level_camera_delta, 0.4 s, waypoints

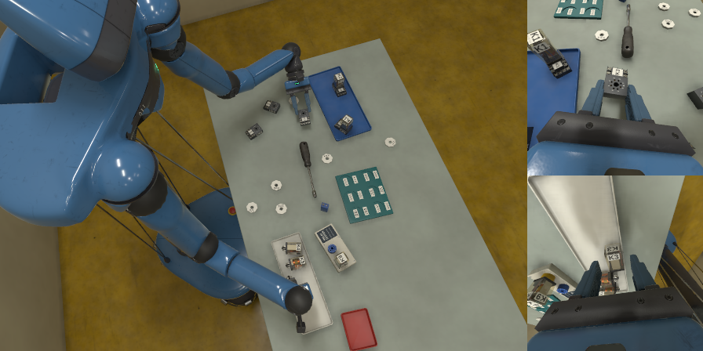R -28 1418 217, -8 97 25, -95 0 -30, 53. L 28 1432 917, 17 64 -75, -98 13 -12, 39. Base. Camera 2294, -8 91 41, 100 9 0

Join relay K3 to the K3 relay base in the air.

R502500500500500500500 L530470480521498473462 B500501500
